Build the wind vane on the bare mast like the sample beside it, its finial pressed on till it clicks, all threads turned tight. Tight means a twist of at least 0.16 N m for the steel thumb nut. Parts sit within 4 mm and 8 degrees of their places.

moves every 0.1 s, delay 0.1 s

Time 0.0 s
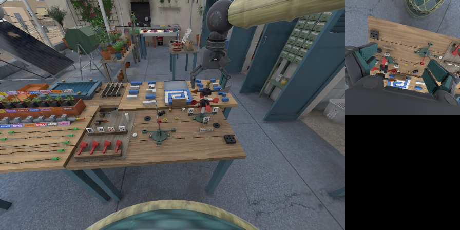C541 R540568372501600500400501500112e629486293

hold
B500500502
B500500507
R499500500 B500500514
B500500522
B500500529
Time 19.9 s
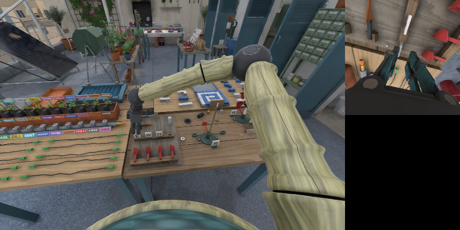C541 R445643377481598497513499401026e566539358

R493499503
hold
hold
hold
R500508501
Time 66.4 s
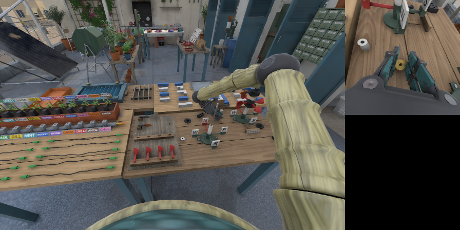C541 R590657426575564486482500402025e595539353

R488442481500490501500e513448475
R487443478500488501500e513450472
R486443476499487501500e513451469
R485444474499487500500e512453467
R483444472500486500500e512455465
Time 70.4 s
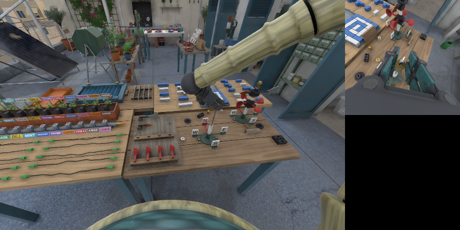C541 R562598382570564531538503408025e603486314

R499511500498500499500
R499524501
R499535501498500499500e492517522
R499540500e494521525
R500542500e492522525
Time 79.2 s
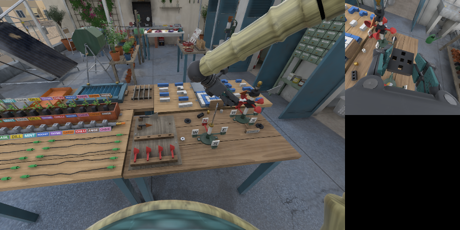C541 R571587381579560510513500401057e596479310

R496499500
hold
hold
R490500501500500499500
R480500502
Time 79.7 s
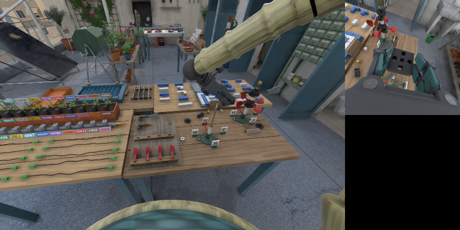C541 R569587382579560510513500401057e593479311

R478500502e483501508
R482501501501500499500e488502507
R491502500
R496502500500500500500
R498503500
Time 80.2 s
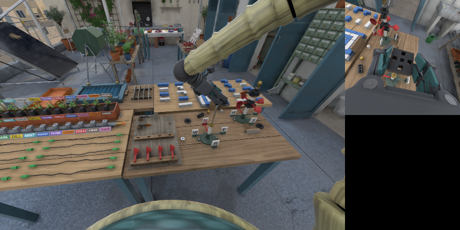C541 R560587382580559511513500401057e587480314

R499504500
R500504500
R500504499
R500505499
R499506500
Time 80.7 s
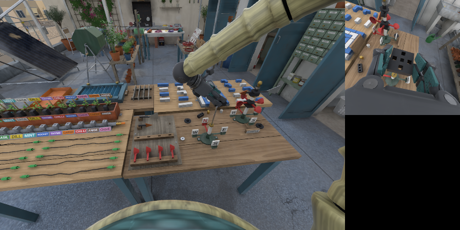C541 R560589382580559510513500401057e587480315

hold
hold
hold
hold
hold
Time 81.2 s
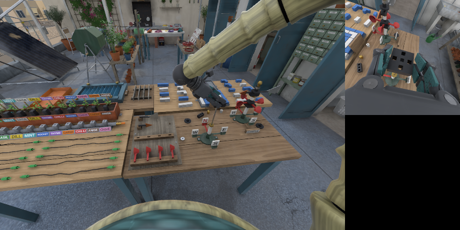C541 R560591382580559510513500401057e586481316

R501507499501500502500
R502514498503500504500e510505503
R502513498e507506504
R500510499
R498507500498500497500
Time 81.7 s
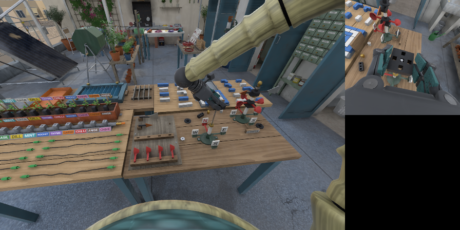C541 R560596382578562513513504401057e588483317

R496504502496500495500
R496502502
R497500501499500499500
R498499500
hold
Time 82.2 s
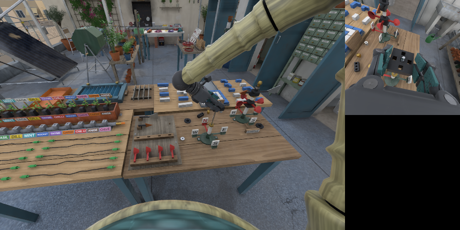C541 R559598383581558510513499401057e584484320

R498501500
R499510500501500501500
R500521499e501510511
R499531500e499516517
R499538500500500501500e494519520
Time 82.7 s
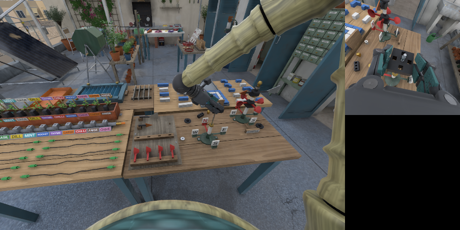C541 R560604382580559510513500401057e583488325

R499541500e492521522
R499540500e492522522
R499536500e493521519
R499529500e494518515
R499519500e497512510
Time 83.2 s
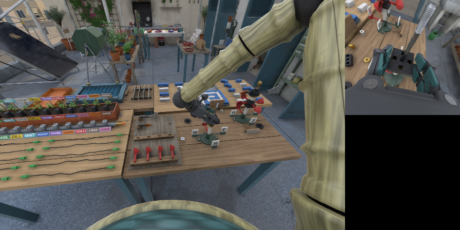C541 R560626382580559510513500401057e579499335

R499512500
hold
hold
R499501500500500500514
hold
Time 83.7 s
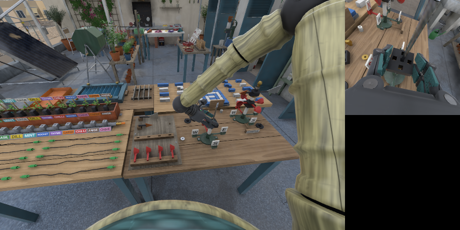C541 R560630382580559511513500401058e578501337

R500500500
hold
R498499499
R487496498
R474494496501502501500e487499502
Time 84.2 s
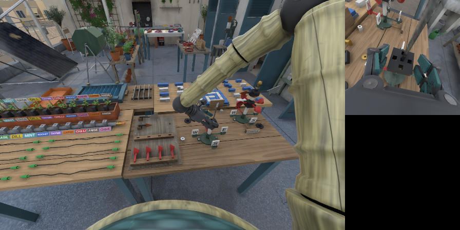C541 R559630382580559510513500401072e578501337

R459497491504510507500e489503504
R450504487508520513474e493507506
R452511484511529517500e500511507
R458516482511535518500e509513508
R462519482509539517500e514515508
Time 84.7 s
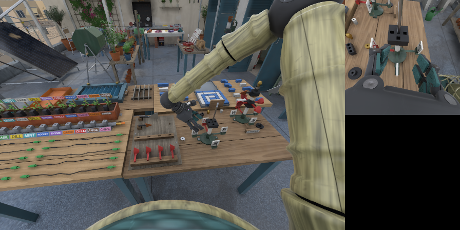C541 R536632375567574494477513403047e575505340

R464519483507540515500e515516508
R463519483505542514500e516517508
R464520482502542512500e516518509
R463522481499542510500e514522510
R462522482497539508500e511523511
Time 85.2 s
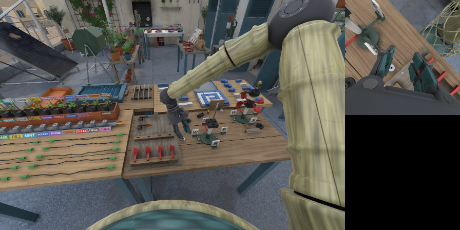C541 R515643366530589464414508449046e581514345

R468518485496530505500e507519509
R477513488496520503500e504514507
R487507493498511502500
hold
hold
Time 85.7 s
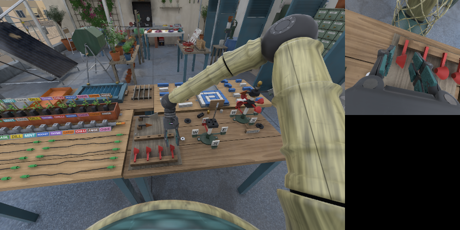C541 R502650359507588453401501487046e582520348

hold
R501508500
R501517500
R501524500
R501526500e497518509
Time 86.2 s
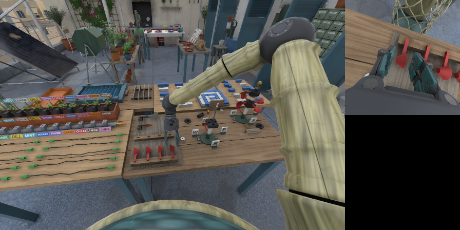C541 R503655359506588452401500487046e580524350

R501520500
R501513500
R500506500
hold
hold
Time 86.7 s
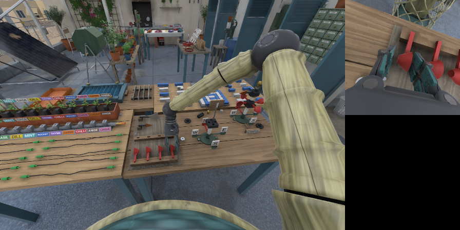C541 R503663359506588452401500487046e580529353

R500500500500500500474
hold
hold
hold
hold
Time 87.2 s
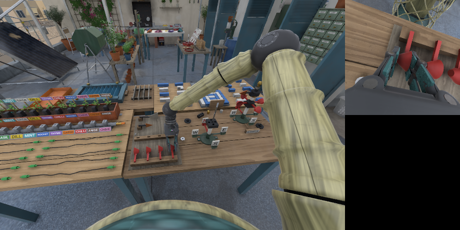C541 R503663360506588452401500487024e580529353

hold
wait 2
R500493499
R500484500500499501500
R502471500501496501500
R506462502502490502500e511477487
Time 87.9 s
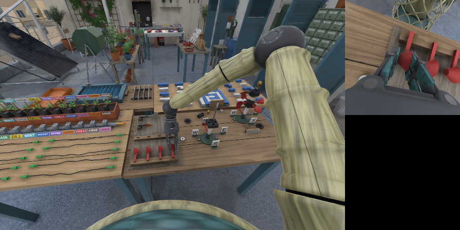C541 R503656360506588453401499485024e581524350

R517458509505476504500e518475483
R528459516508463506500e522474480
R533461519508456505500e523476480
R533465518507453502500e520479481
R533469519505452500500e518481482
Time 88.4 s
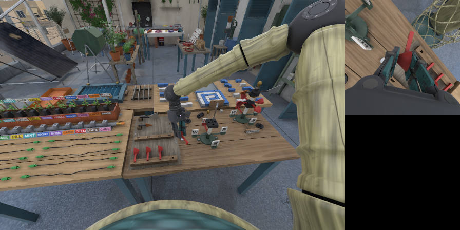C541 R516636367521594472427496432024e591513342

R534472520503453497500e518484482
R539476522501454495500e520488483
R541483523500457493500e521491485
R534493519500469493500e516496490
R523503513500482495500
